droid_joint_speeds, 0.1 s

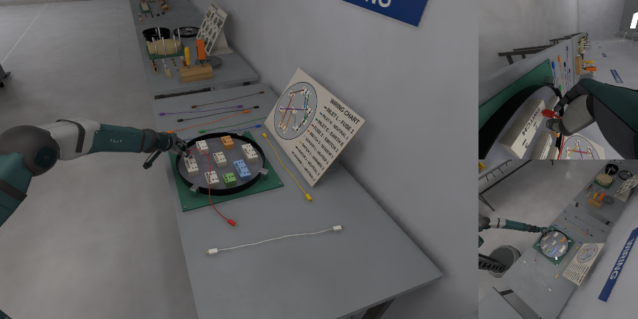R joints 50 63 64 -1 -56, 551 -625 80, -10 -66 -75, 99 -16 1, 10, tips 15 29 124, 15 64 125, 7 43 66. Torso joints 625. Base. Camera -299 -408 766, 68 -35 -65, -46 -89 0

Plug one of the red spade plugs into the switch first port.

[0.00, -0.02, 0.02, -0.01, 0.00, 0.93, 0.000, 0.000, 0.000, 0.000, 0.000, 0.000, -0.010, 0.009, 0.037, 0.000, 0.000, 0.000, 0.00]
